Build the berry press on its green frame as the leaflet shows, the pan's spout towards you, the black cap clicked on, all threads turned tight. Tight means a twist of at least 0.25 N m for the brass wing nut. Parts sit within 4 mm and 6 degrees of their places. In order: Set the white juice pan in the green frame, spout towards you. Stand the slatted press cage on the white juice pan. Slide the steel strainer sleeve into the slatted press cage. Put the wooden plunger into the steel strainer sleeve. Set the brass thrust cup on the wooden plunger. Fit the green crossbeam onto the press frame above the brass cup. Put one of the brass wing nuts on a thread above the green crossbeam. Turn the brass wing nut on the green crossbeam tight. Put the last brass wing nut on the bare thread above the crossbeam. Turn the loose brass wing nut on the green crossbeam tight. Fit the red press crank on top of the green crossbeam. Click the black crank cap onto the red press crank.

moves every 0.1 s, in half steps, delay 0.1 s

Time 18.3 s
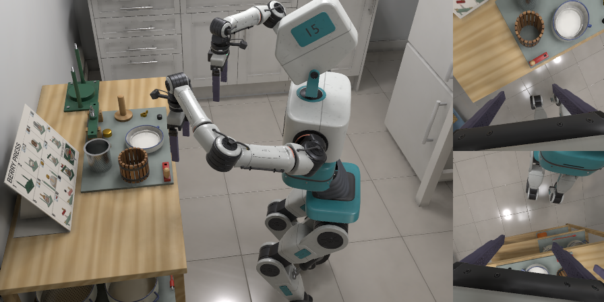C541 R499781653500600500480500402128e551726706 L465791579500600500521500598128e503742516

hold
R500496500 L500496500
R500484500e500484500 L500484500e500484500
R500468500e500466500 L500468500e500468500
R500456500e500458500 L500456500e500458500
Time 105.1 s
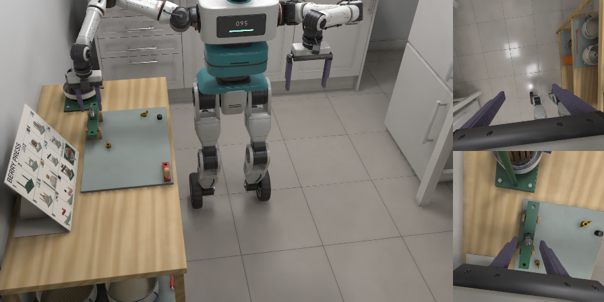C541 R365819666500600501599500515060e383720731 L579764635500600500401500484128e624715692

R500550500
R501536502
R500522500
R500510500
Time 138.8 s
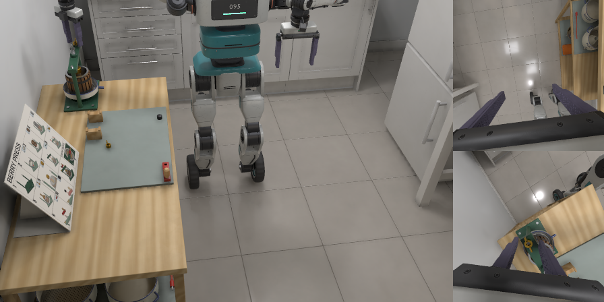C541 R333788756500600500589500454054e392703798 L573764674500600500401500484128e618715731

R500500500500400500500
R500500500500400500500
R500500500500398500500
R500500500500398500500e493528513
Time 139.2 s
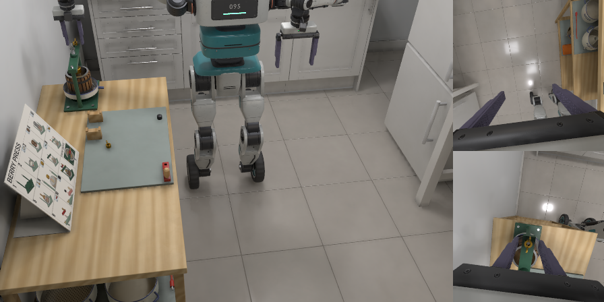C541 R333788756500600500597500525054e391708802 L573764674500600500401500484128e618715731

R500500500500400500500
R500500500500400500500
R500500500501398502500
R500500500500398500500e496524511
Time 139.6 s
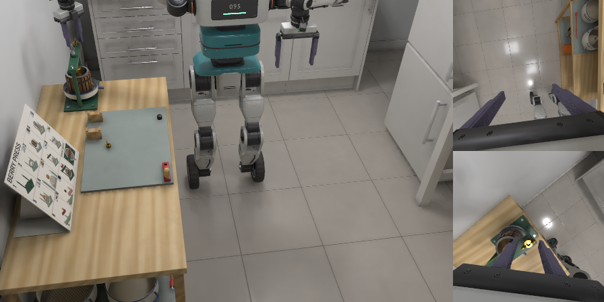C541 R333788756500600500553500585054e390713804 L573764674500600500401500484128e618715731

R500500500500398500500
R500502500500400500500
R500502500500400500500e498520507
R500500500500402500500
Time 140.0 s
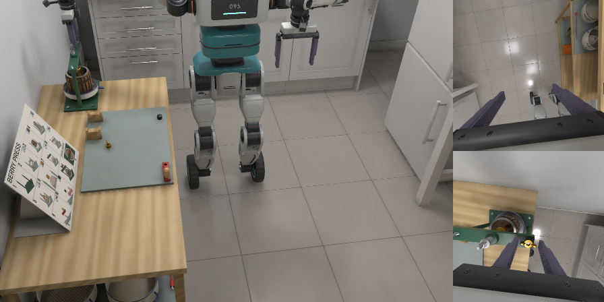C541 R333788756500600500479500598054e389718806 L573764674500600500401500484128e618715731

R500500500500416500500
R500500500500434500500
R500500500500464500500
R500500500500488500500
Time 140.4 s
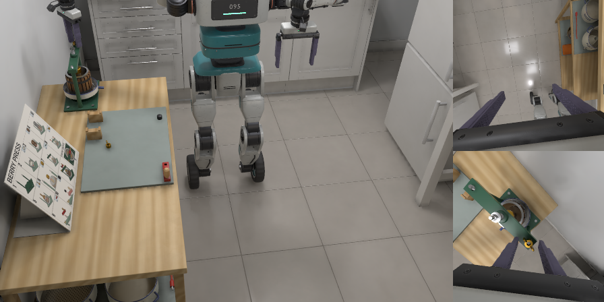C541 R333788756500600500425500566054e388721807 L573764674500600500401500484128e618715731

hold
R500500500500500500460
R500500500500502500460
R500500500500502500460
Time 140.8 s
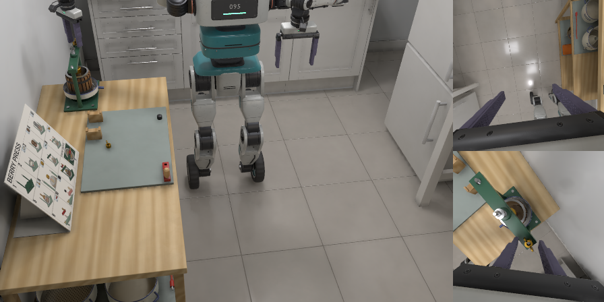C541 R333788756500600500422500562054e388721807 L573764674500600500401500484128e618715731

hold
R500500500500500500464
hold
hold
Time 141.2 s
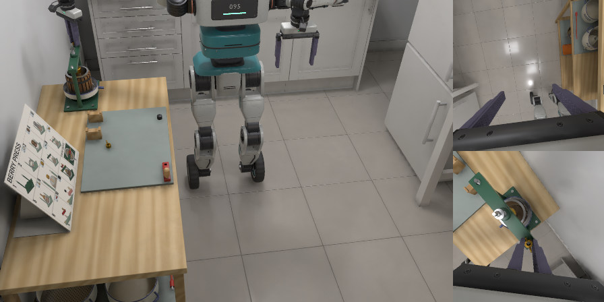C541 R333788756500600500422500562019e388721807 L573764674500600500401500484128e618715731

hold
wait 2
R500500500500526500500e498506501
R500500500500554500500
R500500500500576500500
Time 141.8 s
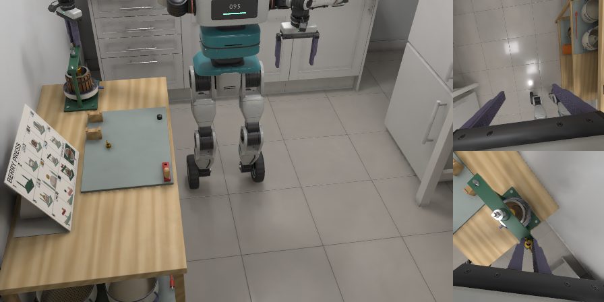C541 R333788756500600500431500572019e388721807 L573764674500600500401500484128e618715731

R500500500500592500500
R500500500500600500500
R500500500500602500500e503482495
R500500500500602500500
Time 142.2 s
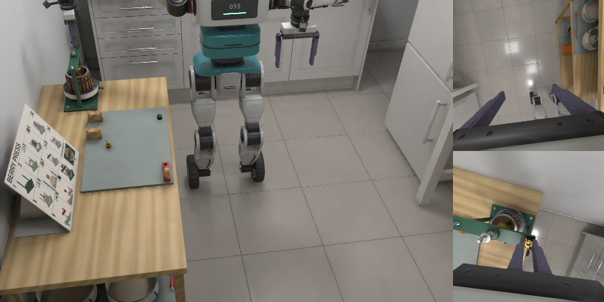C541 R333789756500600500483500599019e389717806 L573764674500600500401500484128e618715731

R500500500500602500500
R500500500500602500500e504480492
R500500500500602500500
R500500500500600500500
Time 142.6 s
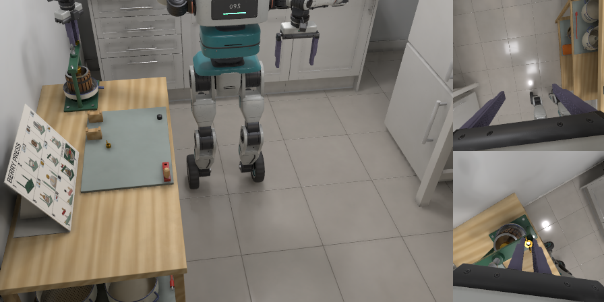C541 R333789755500600500557500582019e390713804 L573764674500600500401500484128e618715731

R500500500500600500500e506478488
R500500500502602499500
R500500500502602499500
R501500502500602500500e504476486
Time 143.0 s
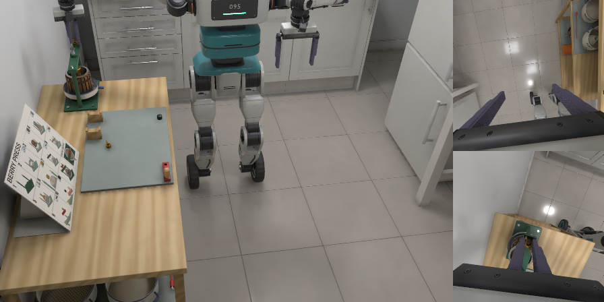C541 R333789755500600500598500520019e391708802 L573764674500600500401500484128e618715731

R501500502500598500536
R501500502500584500500
R501500502500566500500
R501500502502536499500
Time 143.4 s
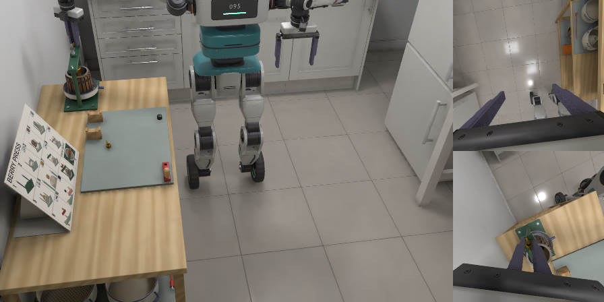C541 R333789755500600500587500451019e392703798 L573764674500600500401500484128e618715731

R500500500502508499500
R499500498500476500500e496514508
R499500498500448500500
R500500500500424500500
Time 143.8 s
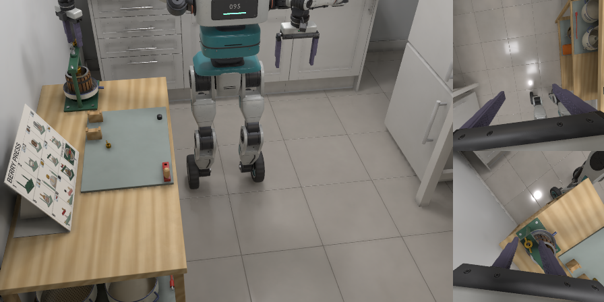C541 R333789756500600500583500444055e392702798 L573764674500600500401500484128e618715731

R500500500500406500500
R500500500500400500500e493528521
R500500500500398500500
R500500500500398500500
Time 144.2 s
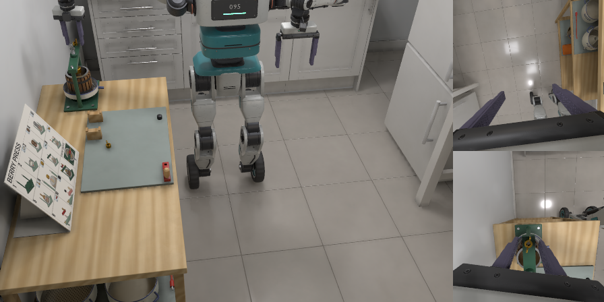C541 R333789756500600500600500506055e391707801 L573764674500600500401500484128e618715731

R500500500500400500500
R500500500500400500500e494528512
R500500500500398500500
R500500500500398500500
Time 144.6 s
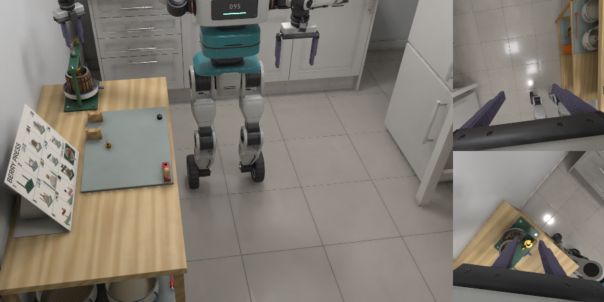C541 R333789756500600500568500574055e390713804 L573764674500600500401500484128e618715731

R500500500500400500500
R500500500500400500500e495524509
R500500500500398500500
R500502500500398500500
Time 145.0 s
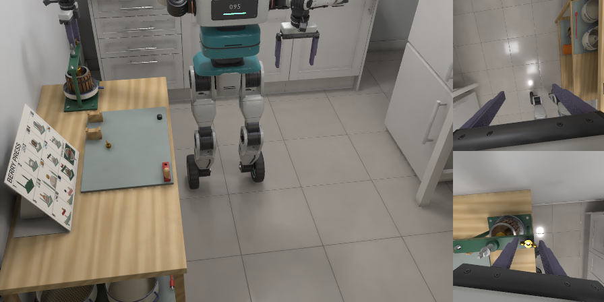C541 R333789756500600500498500600055e389717806 L573764674500600500401500484128e618715731

R500500500500402500500
R500500500500416500500
R500500500500436500500e498516504
R500500500500464500500
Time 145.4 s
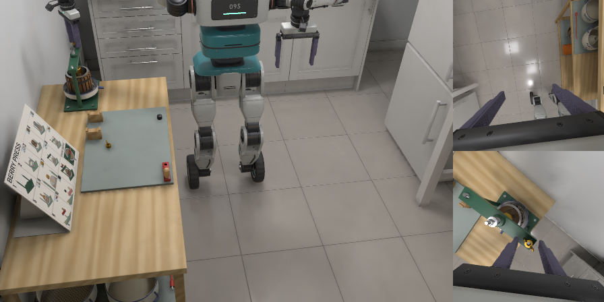C541 R333789756500600500433500574055e388720807 L573764674500600500401500484128e618715731

R500500500500488500500
hold
R500500500500500500460
R500500500500500500460
R500500500500502500460
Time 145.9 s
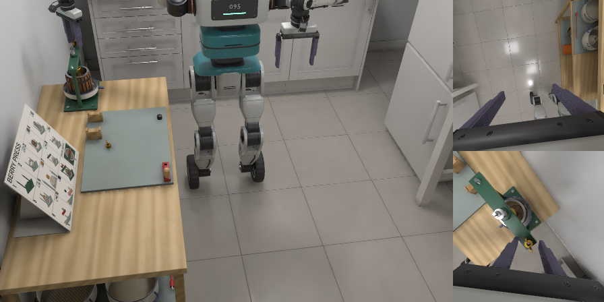C541 R333789756500600500422500562055e388722807 L573764674500600500401500484128e618715731

hold
R500500500500500500466
hold
hold
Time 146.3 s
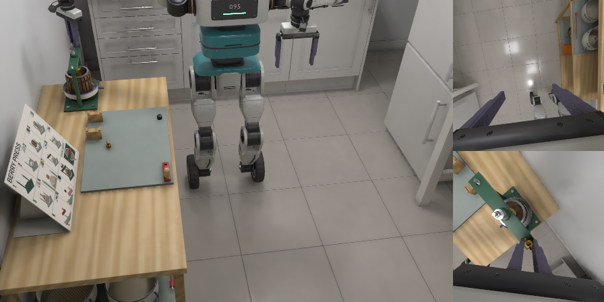C541 R333789756500600500422500562020e388722807 L573764674500600500401500484128e618715731

hold
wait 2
R500500500500526500500
R500500500500554500500
R500500500500578500500
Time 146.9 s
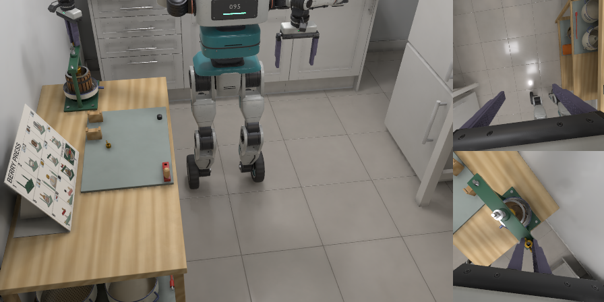C541 R333789756500600500427500568019e388722807 L573764674500600500401500484128e618715731

R500500500500592500500e503486498
R500500500500600500500
R500500500500602500500
R500500500500602500500e503484495
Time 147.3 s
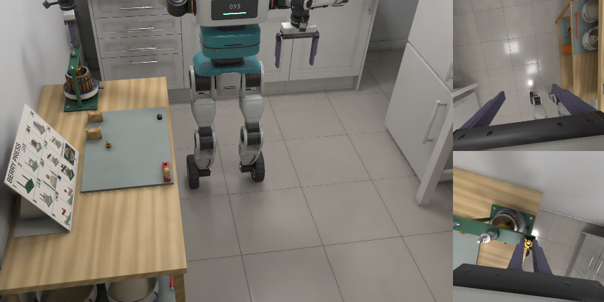C541 R333789756500600500493500600019e389717806 L573764674500600500401500484128e618715731

R500500500500600500500
R500500500500600500500
R500500500500602500500
R500500500500602500500e505480491
